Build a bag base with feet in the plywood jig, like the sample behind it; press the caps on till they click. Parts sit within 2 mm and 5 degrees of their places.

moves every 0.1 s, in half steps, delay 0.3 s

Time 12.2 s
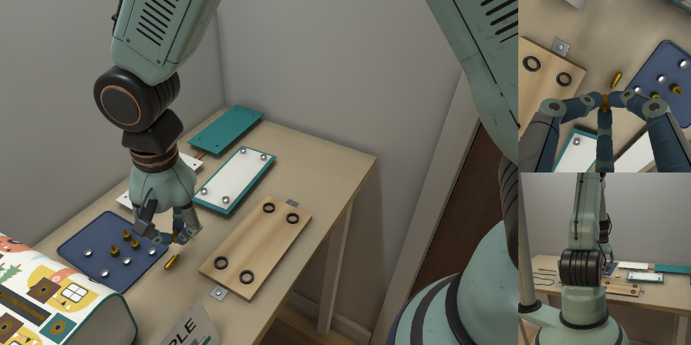C541 R473615347499600500417499556010t500488646i511507646m488507646e520481330

R561518478
R535524488
R514518495
hold
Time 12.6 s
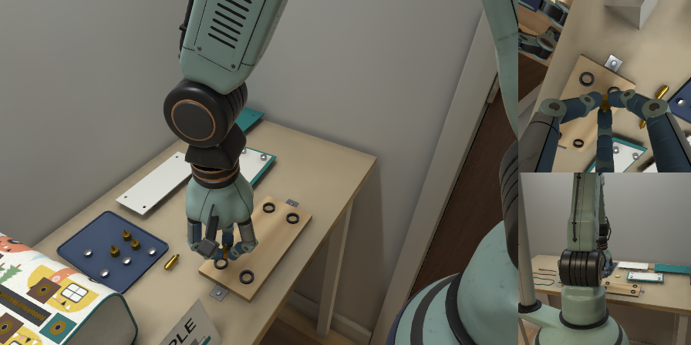C541 R489616341499600500417499556010t500488646i511507646m488507646e527477327

hold
hold
R500518500
R500534500
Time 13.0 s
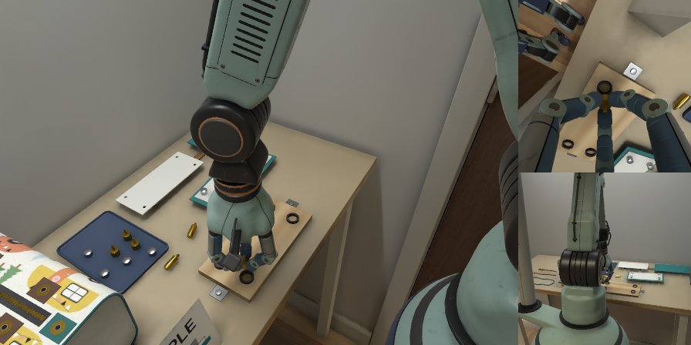C541 R492619340500600500417500556010t500488646i511507646m488507646e526478328

R500540502
R500534502t500507496i491495495m510494494
R500520500t500503499i497498498m504498498
Rt500499500i501501500m499501500
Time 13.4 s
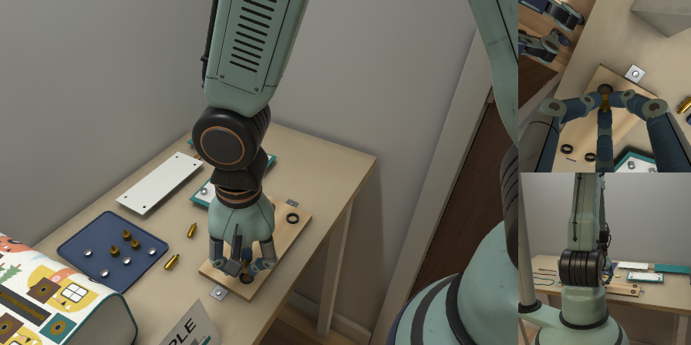C541 R492625340500600500417500556010t500488646i511507646m488507646e521481330

Rt500497500i503502500m497502500
R500504500t500495500i504503500m495503501
Rt500494500i504503500m494503501
Rt500496500i503502501m493504502
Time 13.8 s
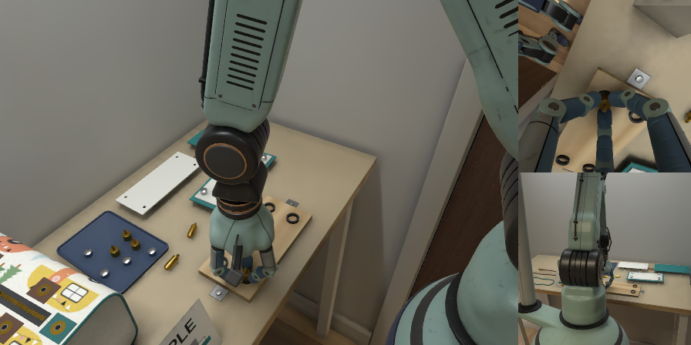C541 R492627340500600500417500556012t500486647i513507646m488507646e519483331

Rm492504503
Rm498501501
Rm501499500
hold
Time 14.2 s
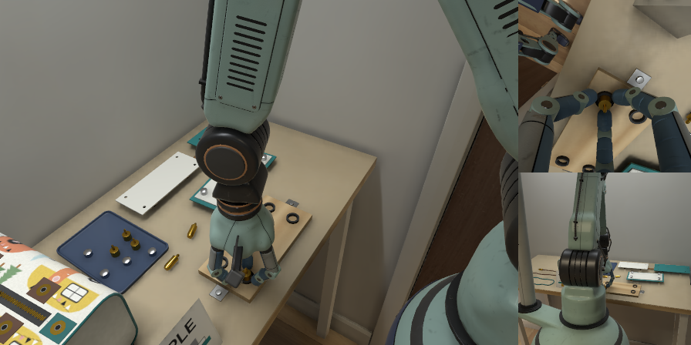C541 R492628340500600500417500556023t500481647i517510647m483510646e519483331

hold
R500478500
R494456500500502500500
R471450510500510500500
R443458521500518500500
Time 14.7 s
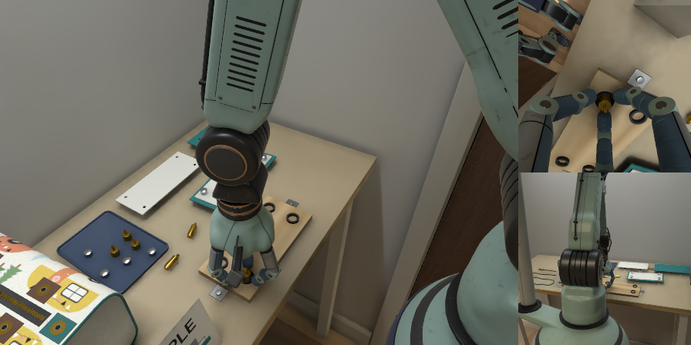C541 R492625340500600500417500556024t500480647i517510647m483510647e520482331

R422472531500522498500
R412488533500522500500
R408498534500524500500
R408500534500524500500
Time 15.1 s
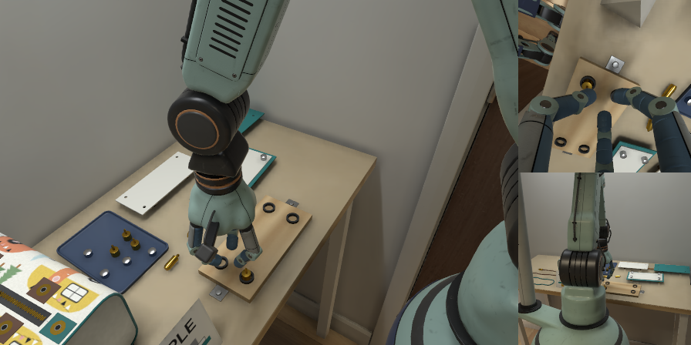C541 R479617345500600500426500567024t500480647i517510647m483510647e523480329

R408500534500522500500
R410502533500522502500
R410506533502524502500
R418510531502524502500
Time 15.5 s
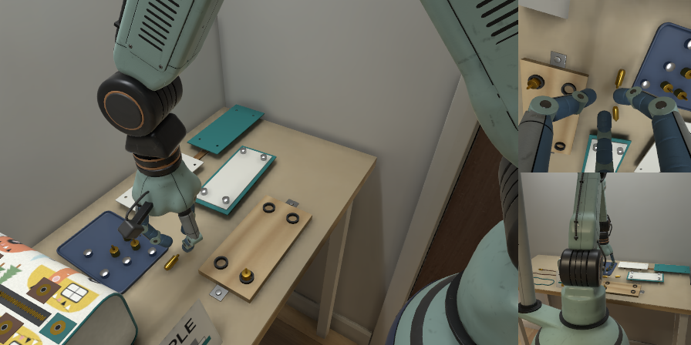C541 R461616351501600500437501577024t500480647i517510647m483510647e513487332

R441518522500522502500
R467522514500520502500
R488516507500514500500
hold
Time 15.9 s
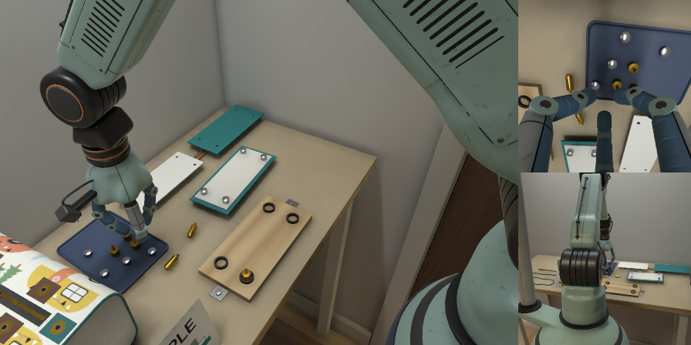C541 R444619357500600500451500587024t500480647i517510647m483510647e503497335

R500500500
hold
R500502500
R500518500
R500534500
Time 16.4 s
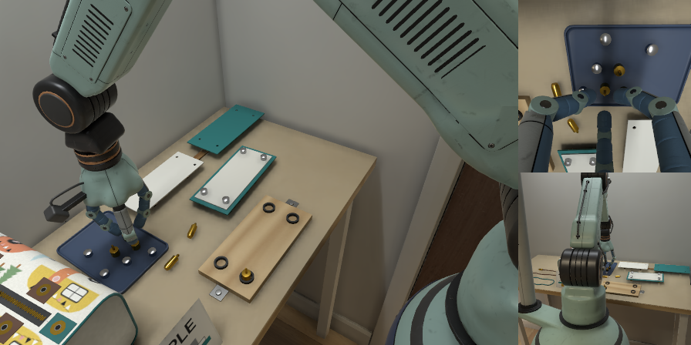C541 R443621358500600500457501590024t500480647i517510647m483510647e502499336

R500538500
R500534500
R500520500
hold
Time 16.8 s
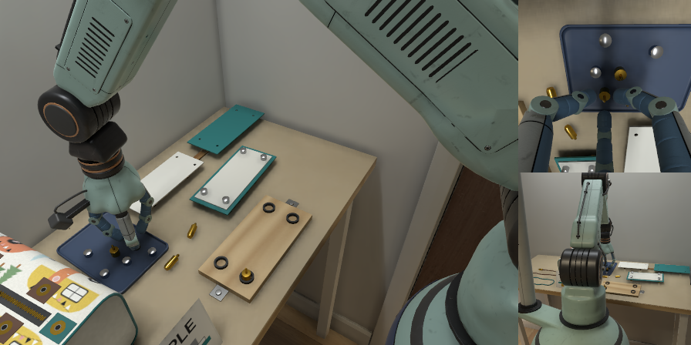C541 R442626358500600500457501590024t500480647i517510647m483510647e499502337

hold
Rt500505500i495497500m505498500
hold
Rt500505500i495497500m505497500
Rt500505500i495497500m505497500
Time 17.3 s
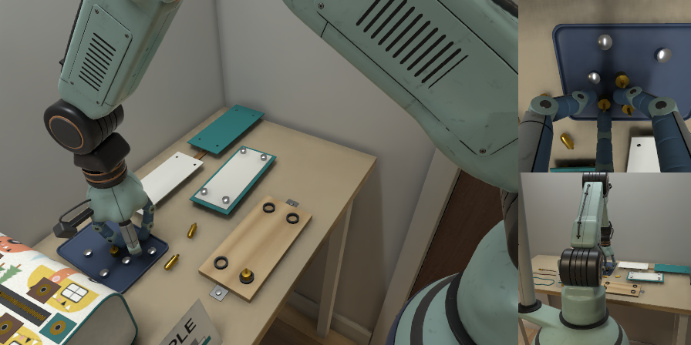C541 R442629358500600500457501590019t500483647i515509647m485509647e498504338

Rt500505500i495497500m503498500
Rt500501500i498498499m502499499
Rt500505497i493496495m508495495
Rt500509494i489493492m513493492
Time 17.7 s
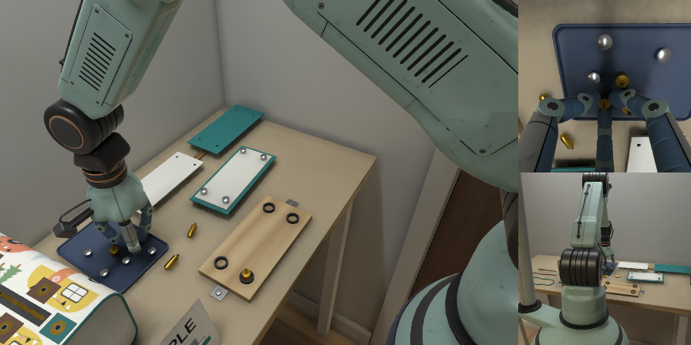C541 R442629358500600500457500590012t500486647i511507648m487507648e498504338

Rt500508496i490494494m511493494
Rt500508496
hold
hold
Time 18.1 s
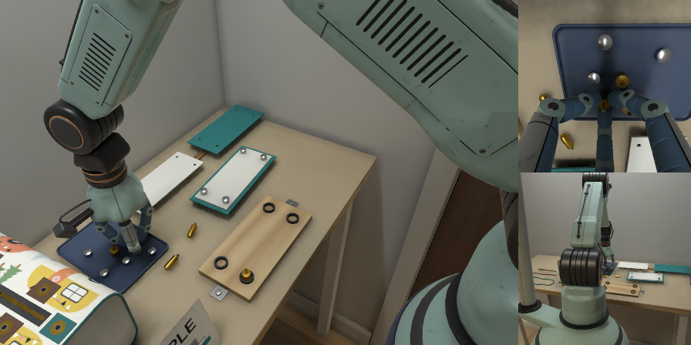C541 R442629358500600500457501590010t500487646i511506646m488507647e498504338

R500478500
R504454498502498500500
R524442493502490500500
R547442487500480500500
R571458482498474500500
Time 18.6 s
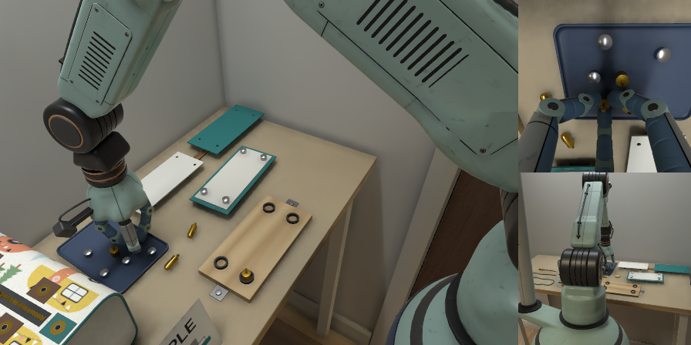C541 R443624358500600500456500590010t500487646i511506646m488507647e500501337

R587480475498474500500
R593492472500472500500t500509495i489494494m512493493
R593498472500470498500t500511495i487493493m513492492
R593504474500470498500i487492492m514491491
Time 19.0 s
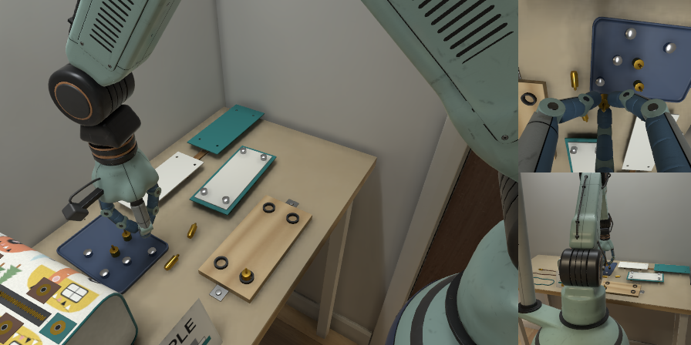C541 R457615354499600500441500581010t500487646i511506646m488507647e512489333

R587510477500472498500t500511495m514491492
R563518482500472498500t500507496i491495495m510494495
R533524490500474500500
R512518495498484500500t500508496
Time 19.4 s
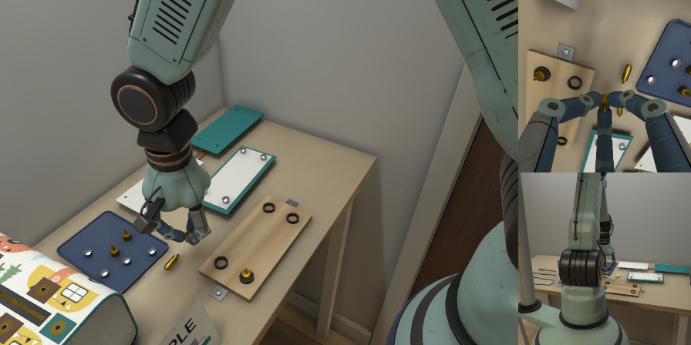C541 R477616349500600501425499566010t500487646i511506646m489507646e521481331

R504506498
R500500500500500498500
hold
hold
